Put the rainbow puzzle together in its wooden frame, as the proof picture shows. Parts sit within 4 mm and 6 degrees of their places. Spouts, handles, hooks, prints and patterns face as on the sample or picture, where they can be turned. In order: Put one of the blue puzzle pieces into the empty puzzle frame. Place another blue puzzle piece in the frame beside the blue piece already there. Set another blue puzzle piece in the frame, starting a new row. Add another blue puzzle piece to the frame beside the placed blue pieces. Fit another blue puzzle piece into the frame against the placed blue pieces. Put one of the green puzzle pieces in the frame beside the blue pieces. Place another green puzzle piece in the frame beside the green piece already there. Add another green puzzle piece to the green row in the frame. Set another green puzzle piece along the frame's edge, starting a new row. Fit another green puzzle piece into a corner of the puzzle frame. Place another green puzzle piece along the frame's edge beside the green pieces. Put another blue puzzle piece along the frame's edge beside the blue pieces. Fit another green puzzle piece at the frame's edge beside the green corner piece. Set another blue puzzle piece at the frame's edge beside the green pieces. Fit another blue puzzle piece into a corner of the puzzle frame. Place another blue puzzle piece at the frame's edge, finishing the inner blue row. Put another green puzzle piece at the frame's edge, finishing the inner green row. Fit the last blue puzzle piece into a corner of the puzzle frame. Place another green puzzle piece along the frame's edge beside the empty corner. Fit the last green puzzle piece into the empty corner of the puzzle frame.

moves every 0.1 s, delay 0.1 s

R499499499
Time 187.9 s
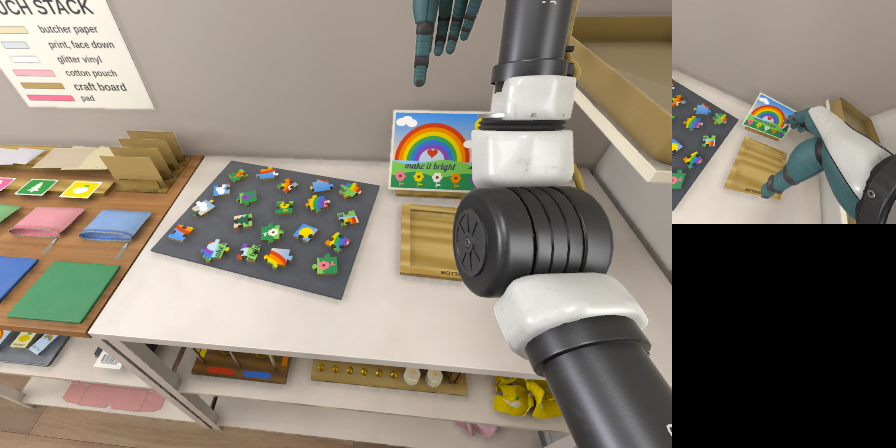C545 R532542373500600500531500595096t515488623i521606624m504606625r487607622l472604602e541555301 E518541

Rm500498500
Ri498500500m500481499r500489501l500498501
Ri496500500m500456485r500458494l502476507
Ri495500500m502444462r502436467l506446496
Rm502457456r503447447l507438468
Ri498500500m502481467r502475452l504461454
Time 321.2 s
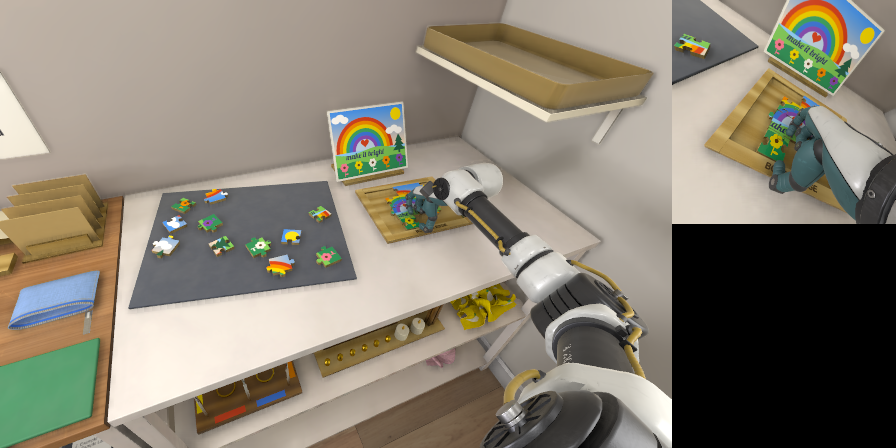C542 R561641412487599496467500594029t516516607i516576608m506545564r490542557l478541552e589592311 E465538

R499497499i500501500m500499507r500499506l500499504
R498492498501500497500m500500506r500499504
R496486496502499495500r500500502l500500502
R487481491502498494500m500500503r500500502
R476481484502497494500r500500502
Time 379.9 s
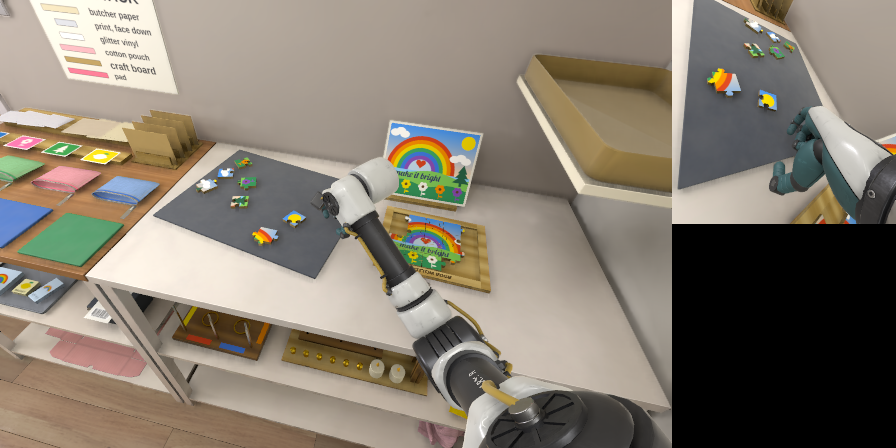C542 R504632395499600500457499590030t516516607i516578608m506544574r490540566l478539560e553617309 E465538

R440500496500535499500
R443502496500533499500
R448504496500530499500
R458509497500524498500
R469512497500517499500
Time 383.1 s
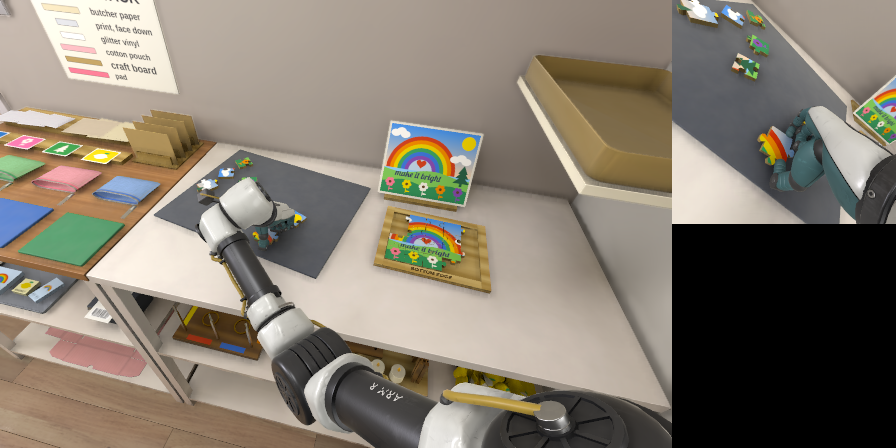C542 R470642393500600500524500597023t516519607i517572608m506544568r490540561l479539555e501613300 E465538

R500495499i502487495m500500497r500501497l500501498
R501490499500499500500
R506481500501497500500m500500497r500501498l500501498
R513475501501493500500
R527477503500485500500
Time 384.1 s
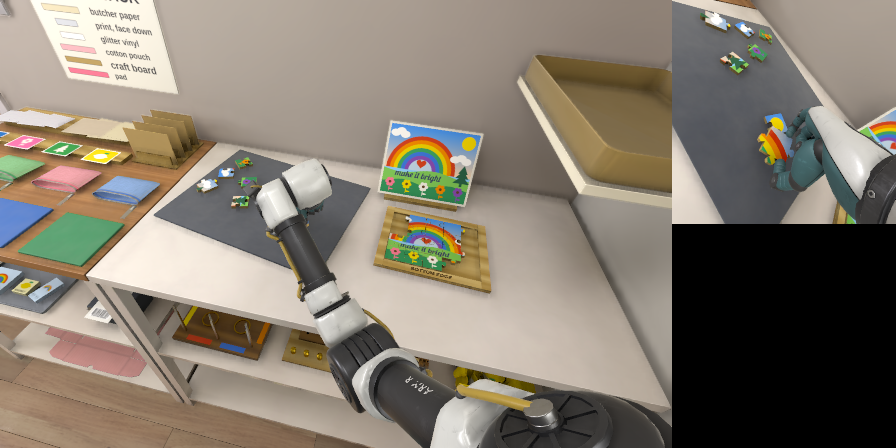C542 R491633397500600500485500599024t516519607i517572608m506545563r490542556l478542551e524619306 E465538

R556498507500468501500
R556498508500468501500
R556498508499468501500
R557498508499468501500
R557498509500468501500
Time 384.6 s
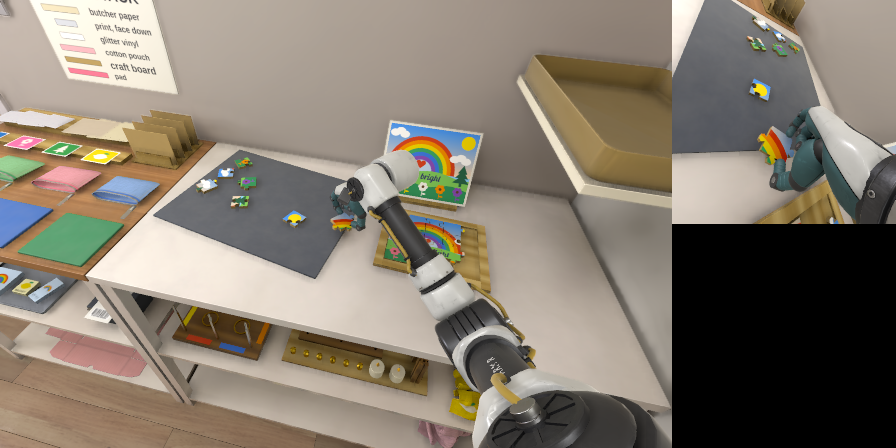C542 R521633402501600500431501572024t516519607i517572608m506545563r490543556l478542551e569605315 E465538

R556499509500469501500
R550502508500472501500
R543506506500475501500
R532511503501481500500
R521513501501487500500
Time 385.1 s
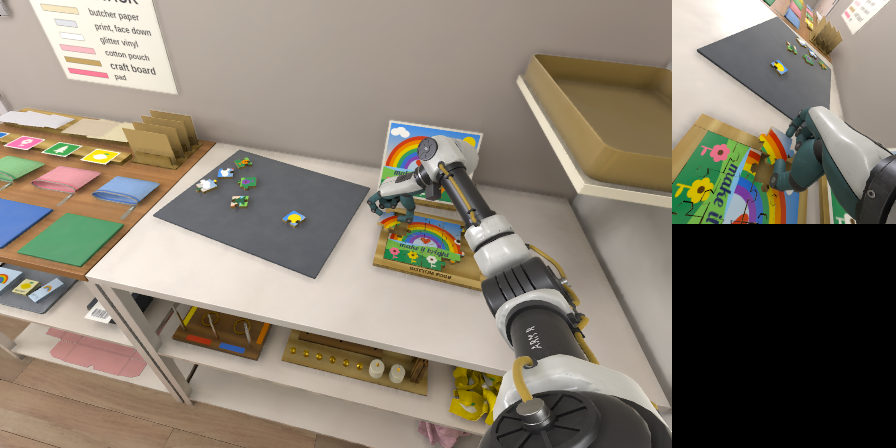C542 R546635407500600500405500532024t516519607i517572608m506545563r490543556l478542551e573592323 E465538

R511509499500493500500
hold
R500498498
hold
hold
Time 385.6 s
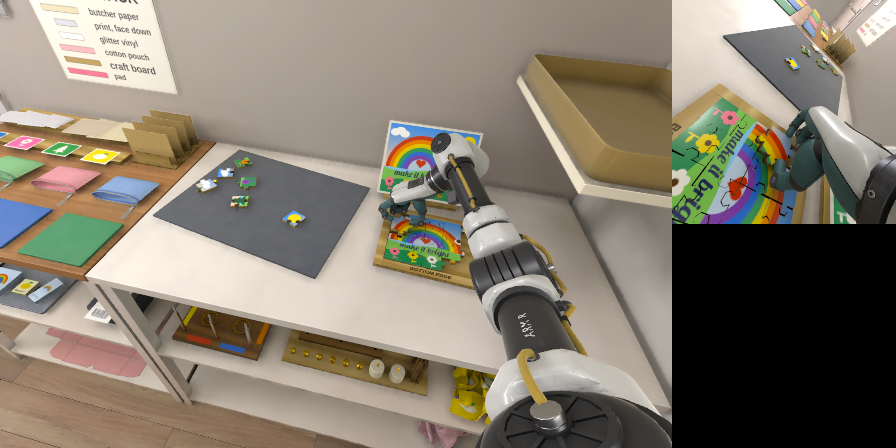C542 R550639407499600500403499524024t516519607i517572608m506545563r490543556l478542551e570590325 E465538

R499498498501500497500
R498498498502500493500
R498499497502500492500
R499500497502500494500
R500501498
R500502498
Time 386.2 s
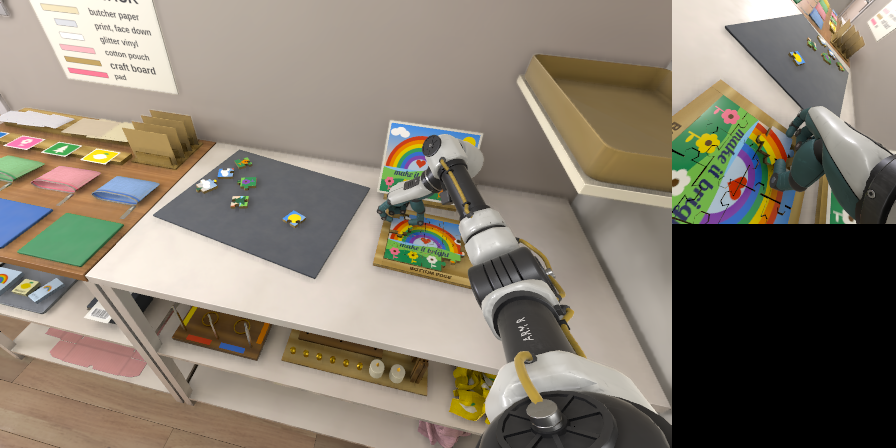C542 R550639407509600503403508524024t516519607i517572608m506545563r490543556l478542551e570593323 E465538

R499501498
R498500498
R498498498499499501500
R499498499498499504500
R501499499497500506500
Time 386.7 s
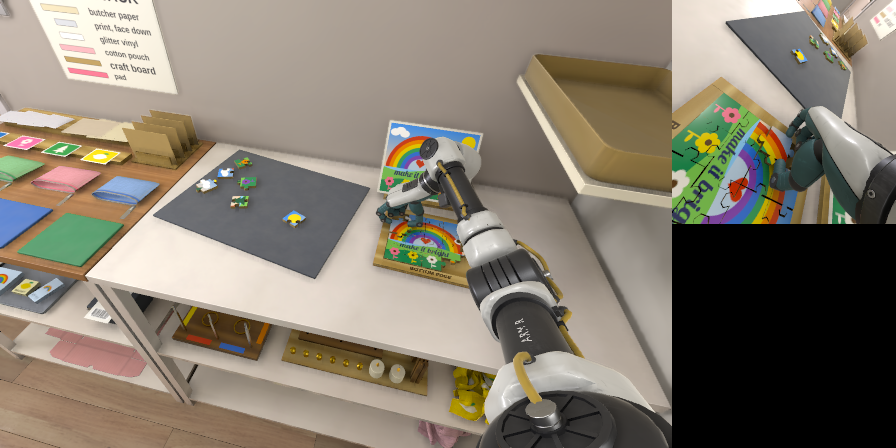C542 R550640407508600502403508523024t516519607i517572608m506545563r490543556l478542551e569593324 E465538

R502500498496501507500
R502499497497501505500
R501499497499501503500
hold
hold
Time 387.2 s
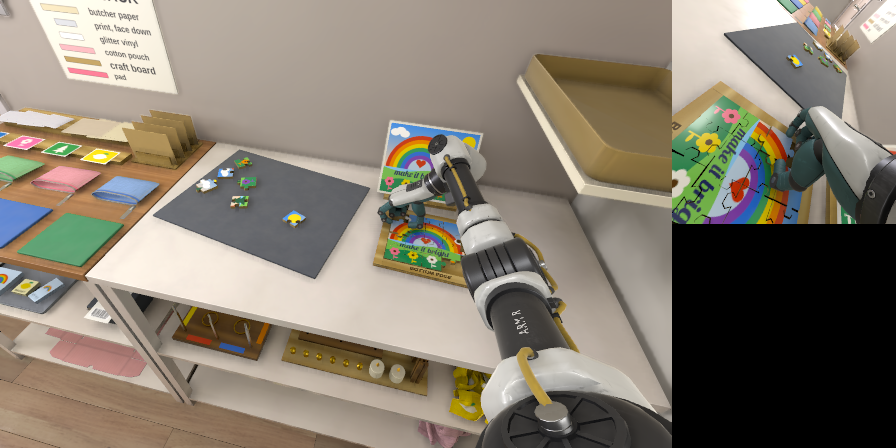C542 R550641407499600497403500524024t516519607i517572608m506545563r490543556l478542551e567590326 E465538

hold
hold
hold
R499498497
hold
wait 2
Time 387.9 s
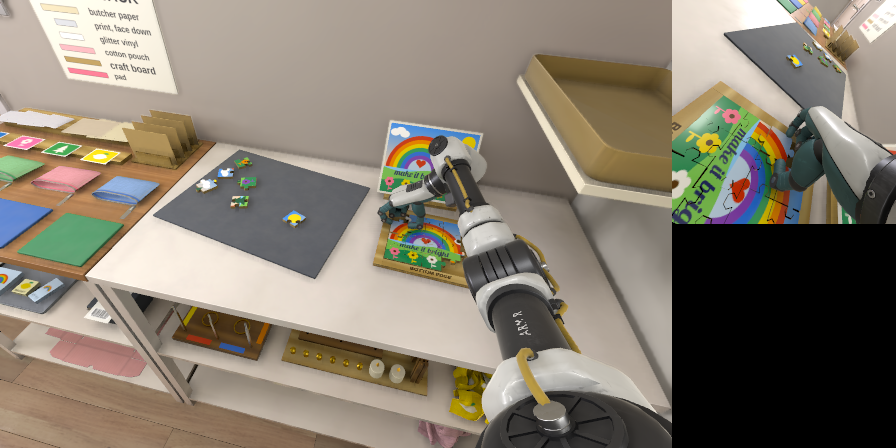C542 R550641407499600497403500524024t516519607i517572608m506545563r490543556l478542551e568591326 E465538

Rt500507498i501493498
R500497498t500499500i500499500
Rt499498500i500502500
R499496497t499496501i500505500
R499497497t499497500i499506500m500500501r500499501l500500501
Rt500499500i499504500m500499505r500498504l500499504
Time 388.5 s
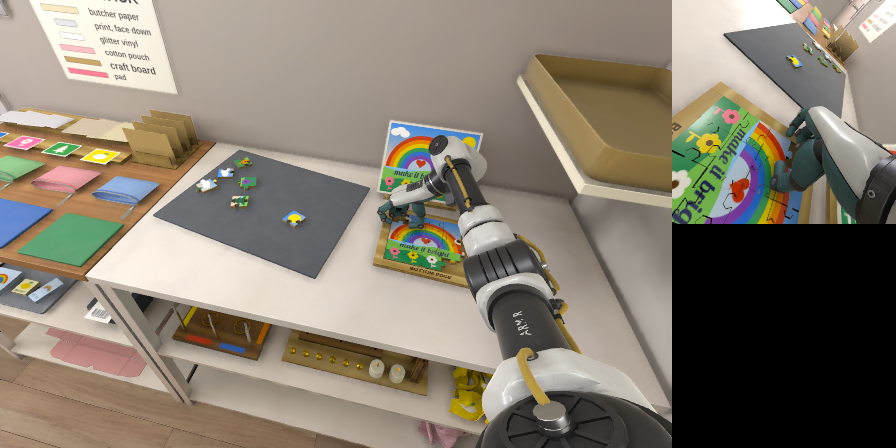C542 R550641407499600497403500524028t515517608i517575608m506545563r490543556l478542551e568590326 E465538

Rm500498507r500499503l500499503
Rm500499509r500498506l501498505
Ri500500499r500499504l500500503
Rm500501504r500500504l500500503
Rr500500503l500500502
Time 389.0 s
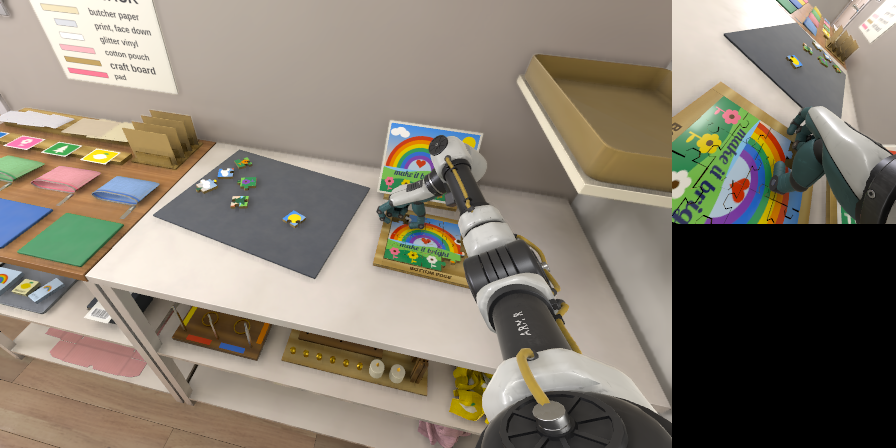C542 R550641407499600497403500524029t516517607i516577607m506543573r490541563l478540557e568591326 E465538

Rm500500501r500499503
Rm500500501r500500502
R500497498t500499500r500500501l501500501
R500492498502500500500r500500501
R497487498503501499500
R488482497502503499500l500499501
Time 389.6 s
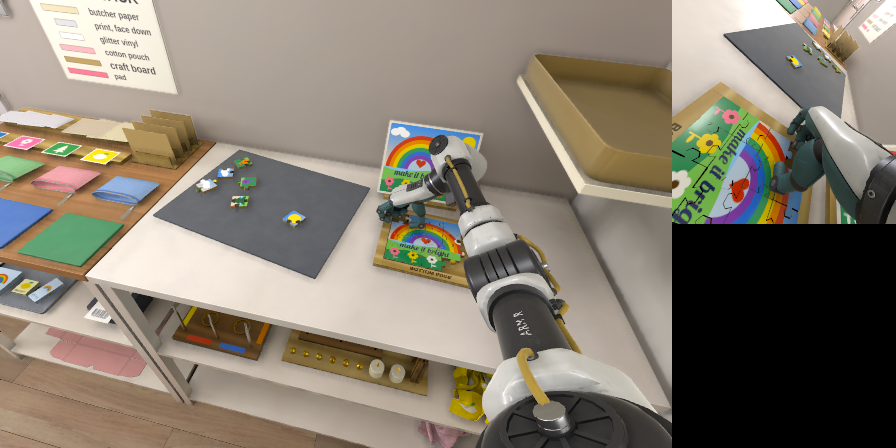C542 R550640407499600498403500524030t516516607i516578607m506544574r490541566l479540559e569591325 E465538

R476480498501506500500
R461482500500510500500
R449487501500513500500
R441493501500515500500
R438496501501515500500
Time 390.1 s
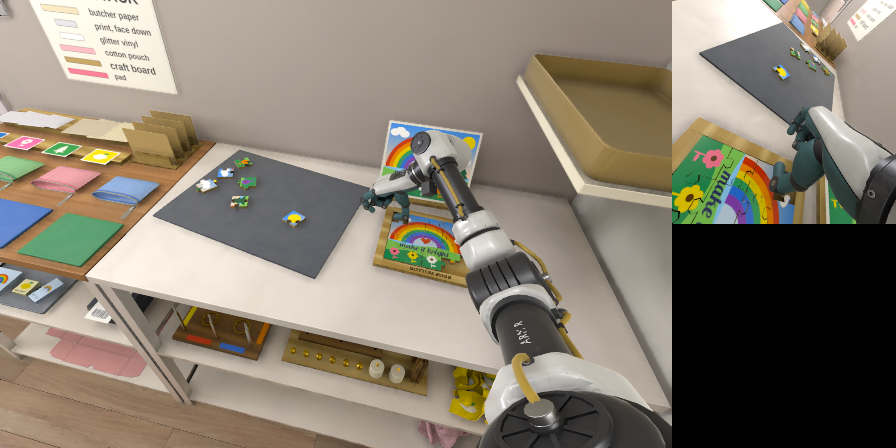C542 R533633407500600500408500538030t516516607i516578607m506544574r490540566l478539560e565597322 E465538

R437498501501516500500
R437497502500516500500
R437498502500516500500
R436498501500516500500
R437499501501516500500
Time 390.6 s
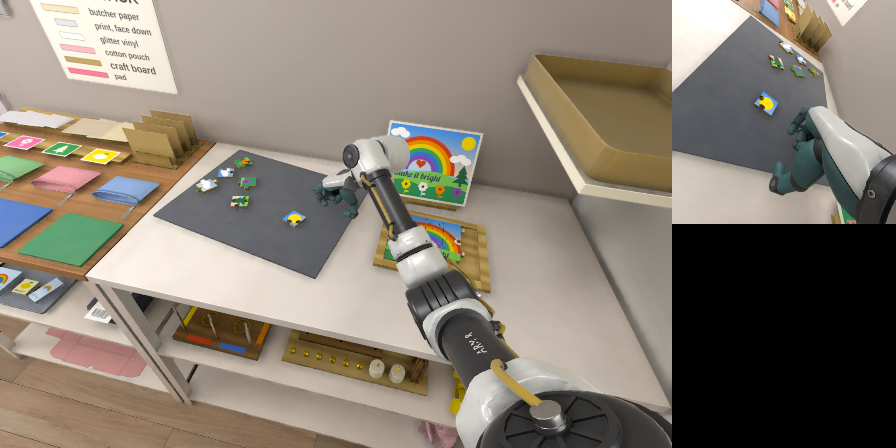C542 R502633408500600499422500562030t516516607i516578607m506544574r490540566l478539560e540606321 E465538

R437498501501516500500
R437498501501516499500
R438498502501516499500
R443499501501515499500
R450501501501513500500
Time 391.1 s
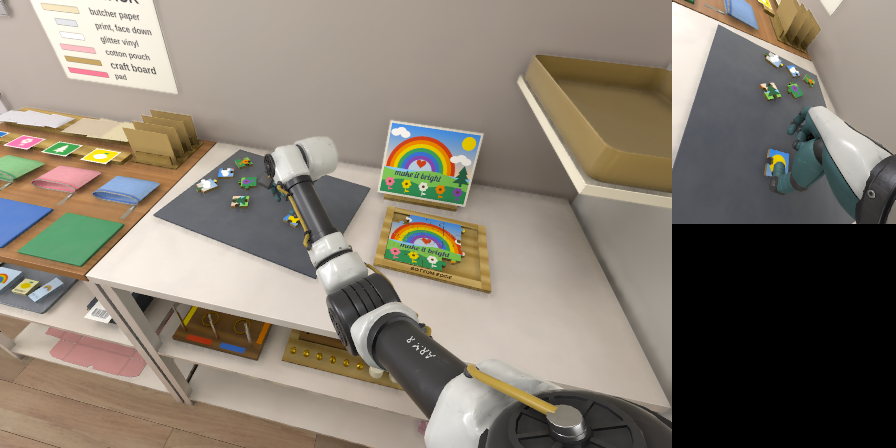C542 R471633410500600500441500581030t516516607i516578607m506544574r490540566l478539560e511602318 E465538

R461502500501510500500
R472504500500507500500
R485502499500504500500
hold
hold
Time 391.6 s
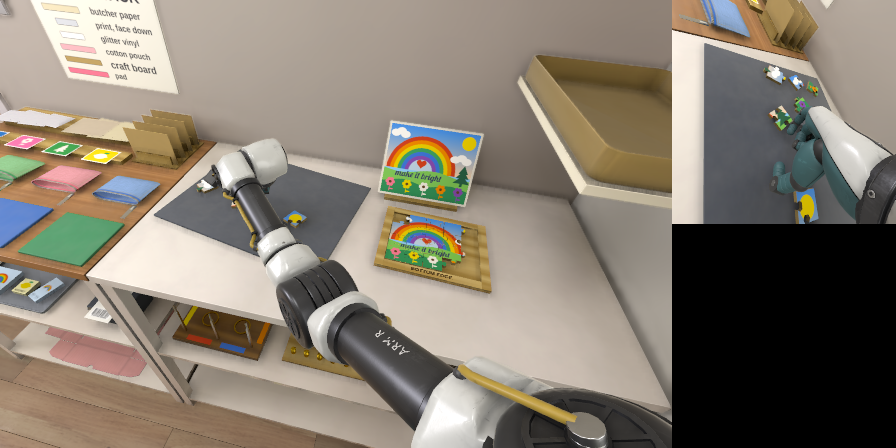C542 R456634410500600500453500588030t516516607i516578607m506544574r490540566l478539560e501596317 E465538

hold
hold
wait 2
R501499500
hold
hold
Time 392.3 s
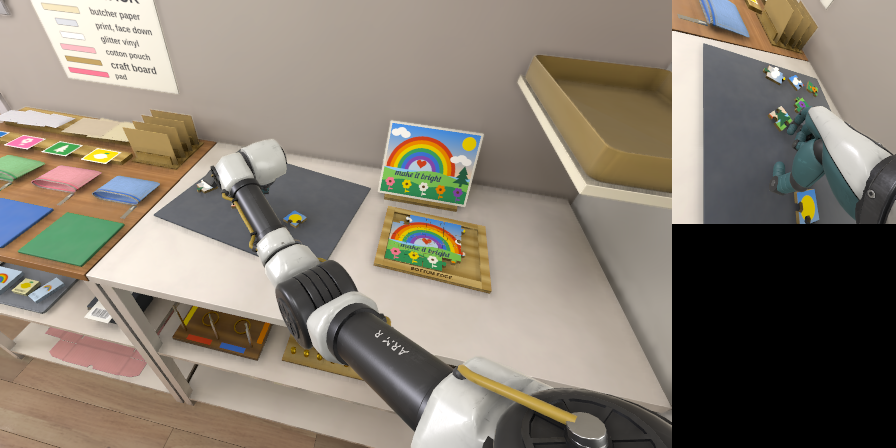C542 R457635410500600500453500588030t516516607i516578607m506544574r490540566l478539560e501596317 E465538

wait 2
B503503498
B508507495
B515513490
B521518486
B527523483
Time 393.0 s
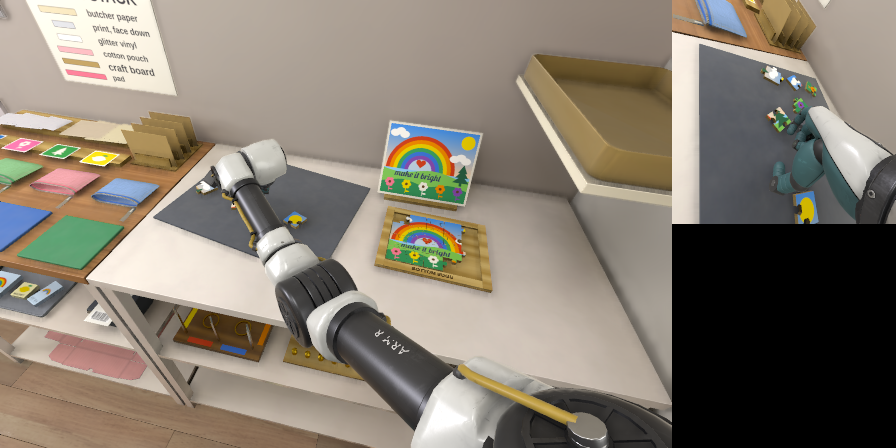C542 R456635411500600500453500588030t516516607i516578607m506544574r490540566l478539560e500596318 E465538

B532527480
B537531476
B541535473
B544538471
B547539470
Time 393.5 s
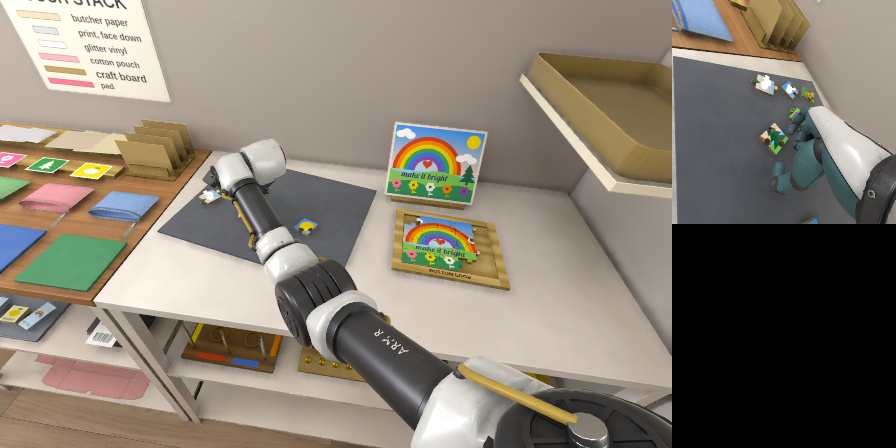C542 R456635411500600500453500588030t516516607i516578607m506544574r490540566l478539560e498596318 E465538

B549541469
B550541468
B549541468
B549541468
B547540469
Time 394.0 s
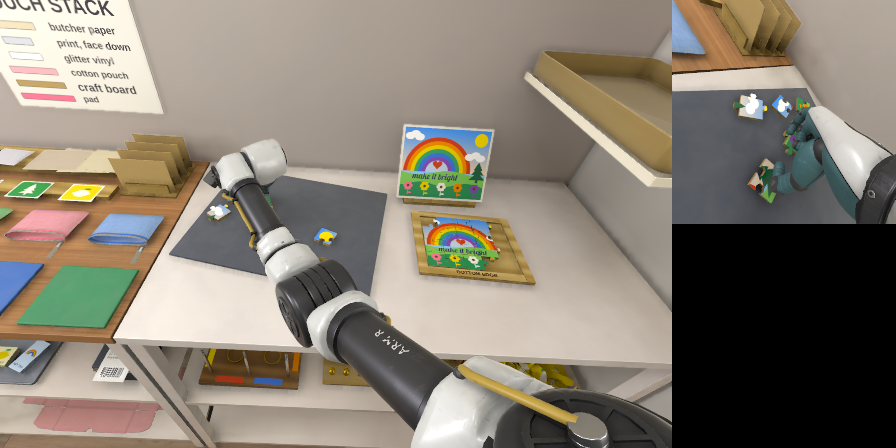C542 R457635411500600500453500588030t516516607i516578607m506544574r490540566l478539560e499596318 E465538

B544537472
B541535474
B538532476
B533528478
B528524482
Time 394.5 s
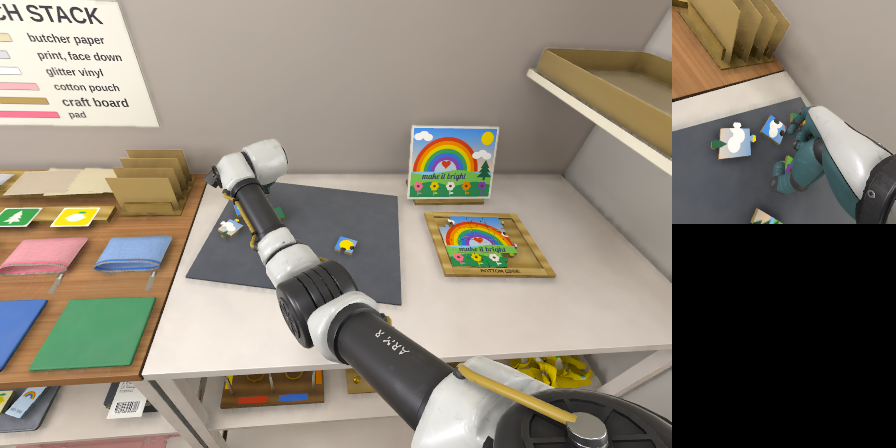C542 R457635411500600500453500588030t516516607i516578607m506544574r490540566l478539560e502596317 E465538

B522519485
B516514489
B510508493
hold
hold
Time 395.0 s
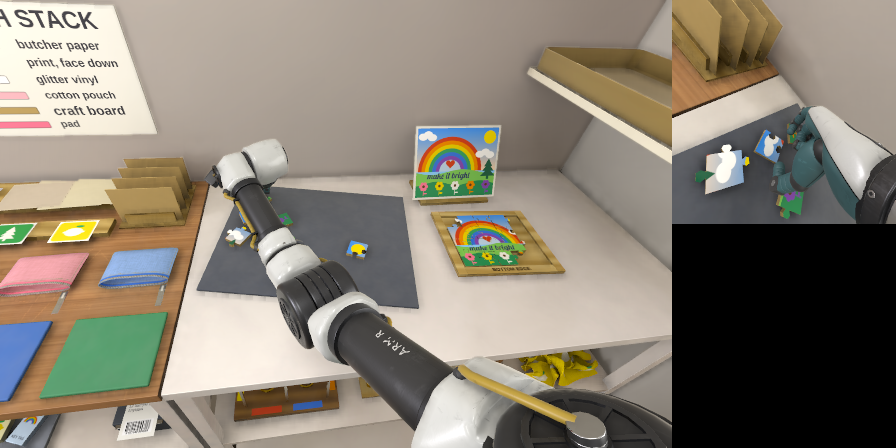C542 R458635410500600500453500588030t516516607i516578607m506544574r490540566l478539560e503596317 E465538

hold
hold
hold
hold
hold
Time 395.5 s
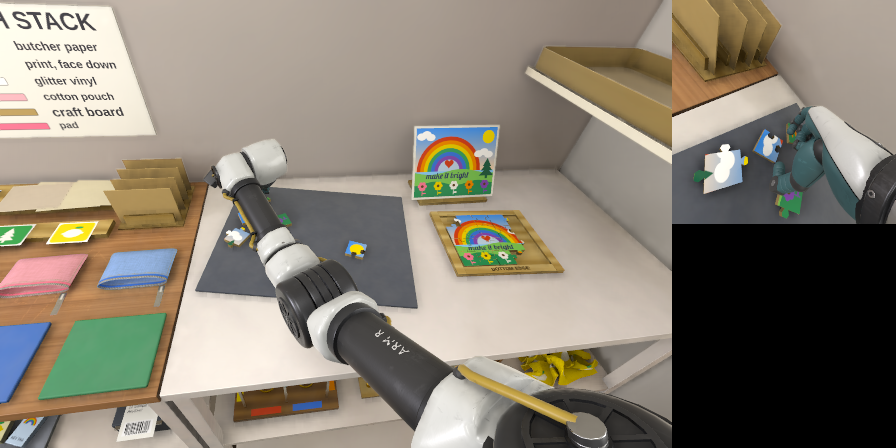C542 R457635411500600500453500588030t516516607i516578607m506544574r490540566l478539560e501596317 E465538

hold
hold
hold
hold
R496505498
R493511498
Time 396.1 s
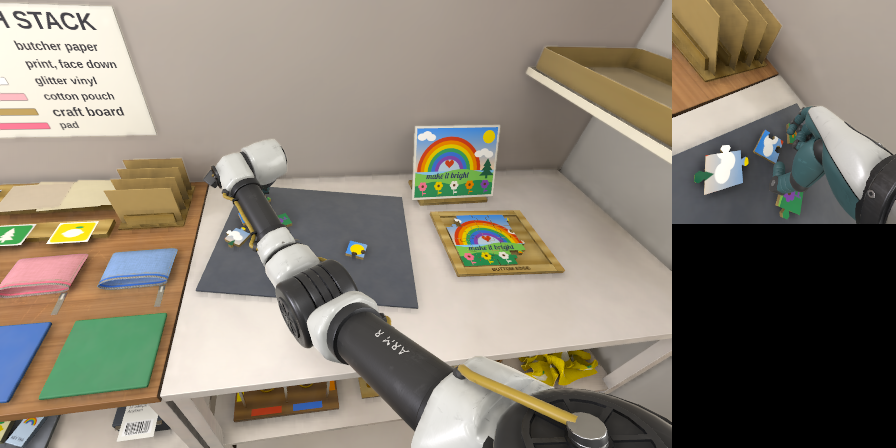C542 R457635411500600500453500588030t516516607i516578607m506544574r490540566l478539560e501596317 E465538

R493515497
R496513498
R499510498
R500507498
hold
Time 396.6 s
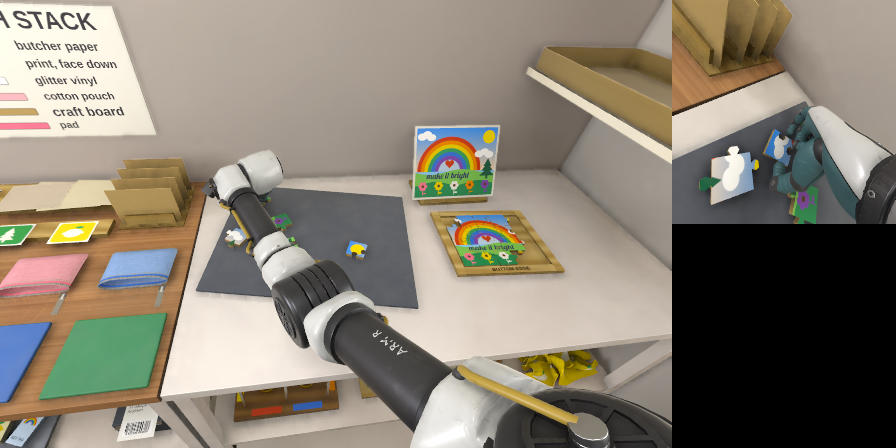C542 R455641410500600500453500588030t516516607i516578607m506544574r490540566l478539560e500596317 E465538

hold
hold
R500498499
hold
Rt501511499i501489500
hold
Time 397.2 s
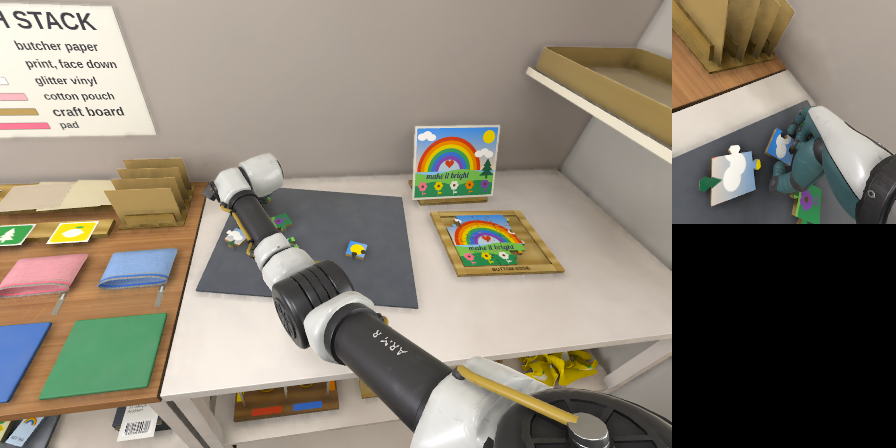C542 R455643410500600500453500588030t516516607i516577607m506544574r490540566l478539560e500596317 E465538

Ri501490500
Rt500501499i500499499
Rt500506498i501495497m500500497r500500497l501501498
Rt501510497i502490495
Rm500500497r500500497l501500497
